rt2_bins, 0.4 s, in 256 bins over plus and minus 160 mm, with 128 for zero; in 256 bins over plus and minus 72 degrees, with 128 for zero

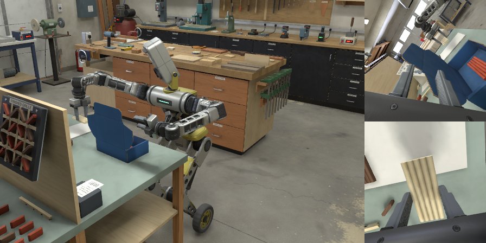R 460 -338 917, 0 0 -100, -100 4 0, 49. L 520 179 1034, 0 -100 0, -36 0 -93, 40. Base. Camera 1608 1257 1650, -74 -56 -37, -60 80 1

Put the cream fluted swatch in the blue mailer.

0 127 212 128 128 128 130 160 132 122 136 128 166 128 163 128 128 128
